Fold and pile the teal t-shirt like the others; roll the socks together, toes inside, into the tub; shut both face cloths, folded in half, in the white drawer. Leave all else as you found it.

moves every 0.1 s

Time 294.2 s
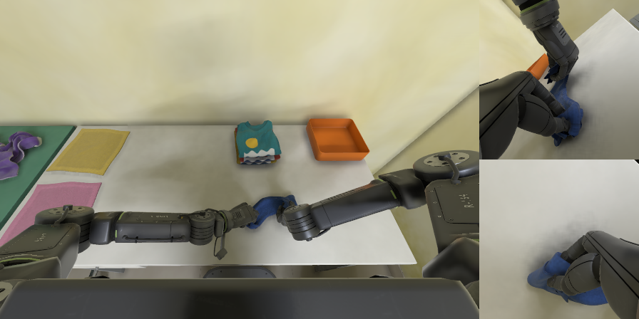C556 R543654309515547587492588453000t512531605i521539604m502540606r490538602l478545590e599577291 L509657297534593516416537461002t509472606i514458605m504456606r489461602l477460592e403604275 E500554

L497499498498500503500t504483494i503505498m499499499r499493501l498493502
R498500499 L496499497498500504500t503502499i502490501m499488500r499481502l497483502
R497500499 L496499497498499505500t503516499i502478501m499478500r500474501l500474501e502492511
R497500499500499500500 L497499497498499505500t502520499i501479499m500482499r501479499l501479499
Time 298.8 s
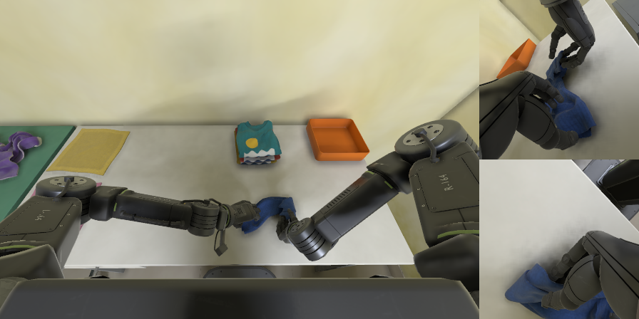C556 R540654296501555584494584446011t508508605i517530601m504533602r490538602l478545590e590568300 L505652294512599505409513460045t512489604i518432605m503432605r490432602l477431591e405593288 E500554

R509490494494497506500e527485484 L503480502498507505500
R511488494494497507500e536485476 L506480505498508505500
R513486495494497507500e540484470 L509479507498509505500
R514485496493498507500e541482466 L512478511498511505500
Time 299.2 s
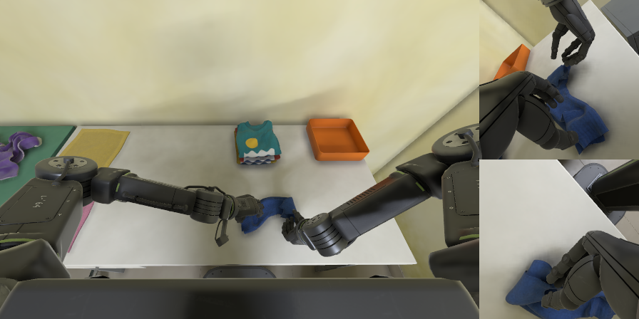C556 R543651294495560580491580440011t508508605i517530601m504533602r490538602l478545590e600563294 L506646296508600502406508467045t512489604i518432605m503432605r490432602l477431591e408586295 E500554

R514484497493498506500e539482464 L515478513498512505500
R514484498493498506500e535482463 L516478515499512505500
R513485499493498506500e530485463 L516479515499511505500
R509489499 L511485511
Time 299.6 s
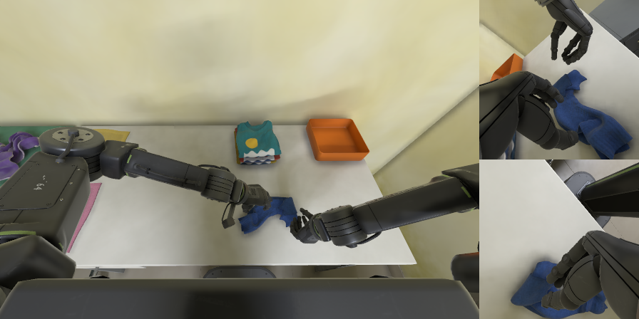C556 R548646294488566574487573433011t508508605i517530601m504533602r490538602l478545590e612557282 L511638301501600500402501481045t512489604i518432605m503432605r490432602l477431591e416574304 E500554

L505492505500504502500
L501497501
hold
R499500500500500500500
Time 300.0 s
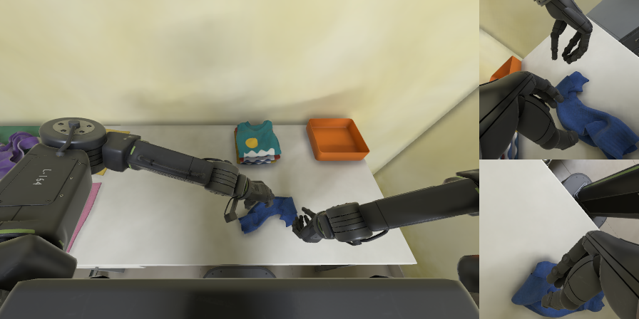C556 R549645294487567573486572432011t508508605i517530601m504533602r490538602l478545590e615556278 L512637302500600500401500483045t512489604i518432605m503432605r490432602l477431591e418570306 E500554

hold
hold
hold
Rt500499500i500502501
R499499499t501495500i502514505m499509503r499503501
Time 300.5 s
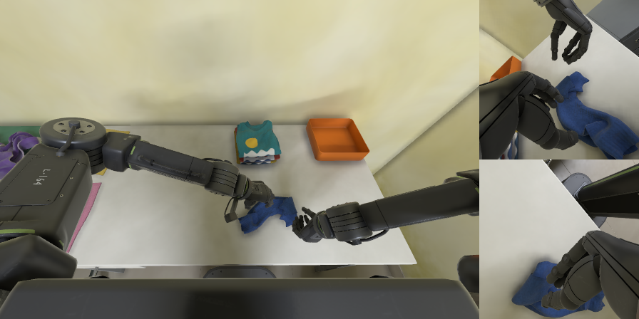C556 R549645294487567573486572432011t508508605i517531601m504533602r490538602l478545590e615556278 L512637302500600500401500483045t512489604i518432605m503432605r490432602l477431591e418570306 E500554

Rt502490500i504534508m497525507r498515504l499507503
Rt504488500i502547505m498544506r497534504l497519504
Rt504487499i500546500m498547500r499543500l497533500
Rt503491499m502533497r501533498l499530496
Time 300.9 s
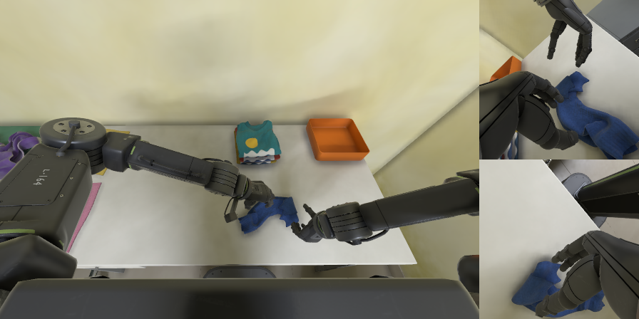C556 R549645294487567573486572432055t511498605i520566609m501564610r487560607l476556594e615556278 L512637302500600500401500483045t512489604i518432605m503432605r490432602l477431591e418570306 E500554

Rt501494498i498515496r503518497l501521494
Rt500497499i499507498m502507498r502510497l502510496
Rm501503499r501506498l502506497
R499499500499500500500t500499500 L499500498t500494500i500506500m500505500r500506500l500507500
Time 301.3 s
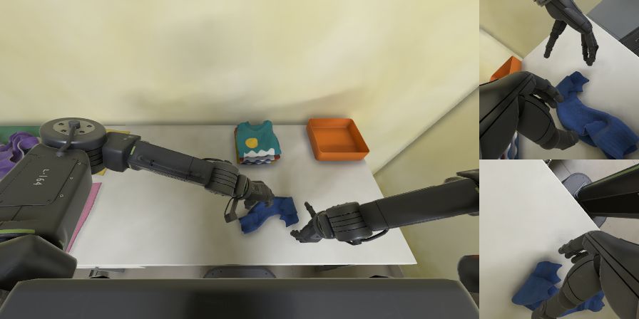C556 R549645294487567573486572432081t512490603i518587605m503589606r489588603l476584588e615556278 L512637302500600500401500483045t512489604i518432605m503432605r490432602l477431591e418570306 E500554

R499499501497499499500l500503498e499498502 L498501497500499500500t500489500i500511500m500511500r500511500l500512500
R498498502494498498500l500502499e496496506 L497502496500498499500t500488500i500512500m500512500r500512500l500512500
R497497503492498498500l500501500 L496502495500497499500t500498500i500501500m500501500r500505500l500504500
R496496504490497498500e493492510 L496503494500497499500t501491498i500504499m500501499r500504500l500503500
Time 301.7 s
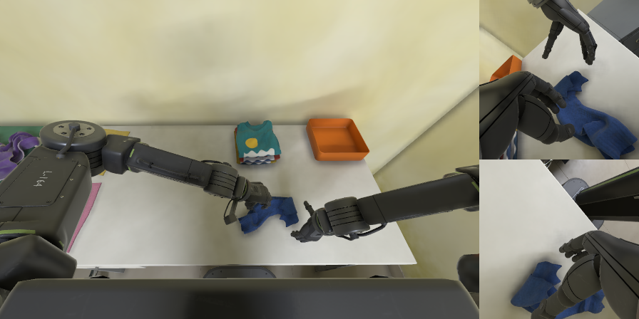C556 R548645294487571569488568428081t512489603i518589604m503590605r489590602l477587586e614555279 L512637301500600500402500481024t513479604i518443605m503442605r490443602l477442592e417572306 E500554

R496496506489497497500l500501500e492492512 L496503493500497499500t500498500i500503500m500503500l500501500
R496496506487496497500e492495511 L496504493500496498500t500497500i500504500m500505500
R496497506486496497500e491497512 L495505492501496498500t500500501
R495497507485496497500e490499512 L495505492501496498500t500494499i500503500m500501500
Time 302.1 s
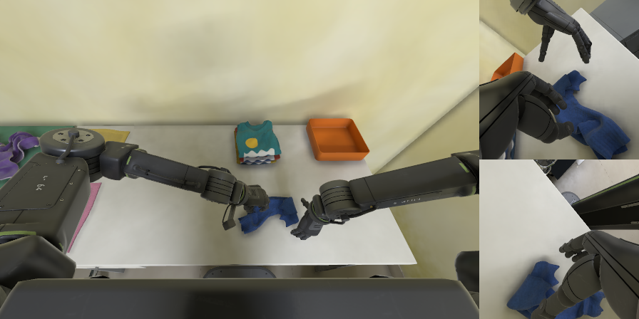C556 R547644296487580558493558419081t512489603i518589604m503590605r489590602l477587586e611553283 L510639299502600500403502477019t513477604i518445605m503445605r490445602l477443592e415575304 E500554

R495498508485495496500e489501514 L494506491501495498500t500499500i500501500m500501500
R495498508484495496500e489506513 L495506492500495498500t500495499i500503500m500502500
R495500508483495496500e487507515 L495507491500495498500t500502501i500499500m500501500
R494501508484495496500 L495508492500495498500
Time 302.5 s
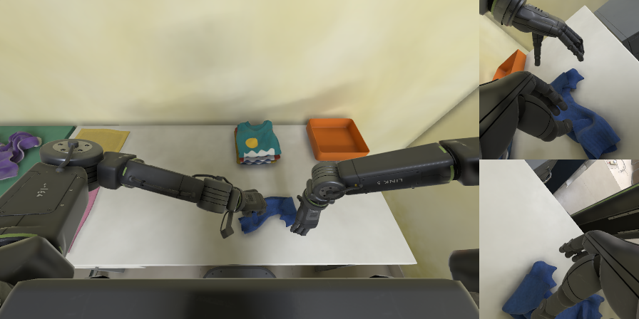C556 R546644298488590542500542409081t512489603i518589604m503590605r489590602l477587586e608554287 L509641297504600501404504472013t513473604i518448605m503446605r490445602l477443592e413580301 E500554

R494503508486495496500 L495509492501496499500m500499500
R494504508488496495500 L495510493501497499500
R495505507489496495500 L495510493501497499500t500501500
R496507507489496495500 L495511493
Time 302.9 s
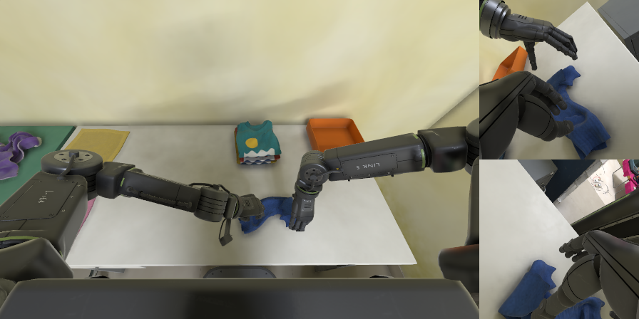C556 R545646301491596527507528404081t512489603i518589604m503590605r489590602l477587586e602555293 L508644295506600502405506468017t513475605i518446605m503446605r490445602l477443592e411584297 E500554

R496508507490496495500 L496511493501498499500
R496509507491496495500 L496510493500498499500
R496508507491496496500 L497510494500498499500
R496508506492496496500 L497509495500498499500
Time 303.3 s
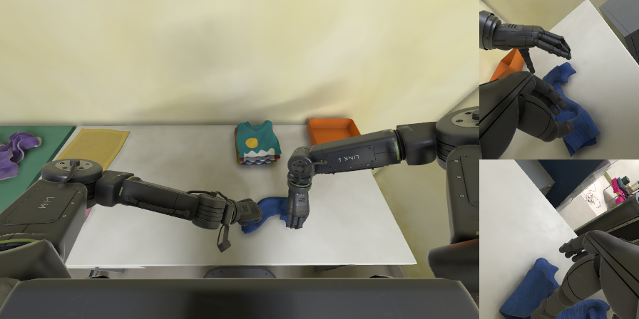C556 R544649303495599515513516402081t512489603i518589604m503590605r489590602l477587586e595558298 L506648293507600502406507466018t513476605i518446605m503445605r490445602l477443592e409588295 E500554

R497507506493497497500 L497509496501498499500
R497507504494497497500 L497508496501498499500
R498506504495498497500 L498507497
R498504502496498498500 L499505497500499499500
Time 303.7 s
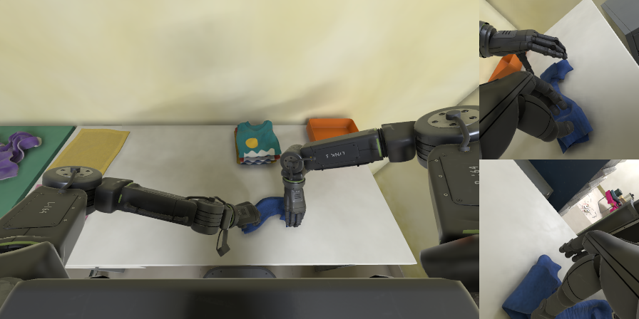C556 R543651305498600507516507402081t512489603i518589604m503590605r489590602l477587586e590561301 L506651292508600503407508464018t513476605i518446605m503445605r490445602l477443592e408591292 E500554

R499502501
hold
hold
hold
R500504499 L499502499
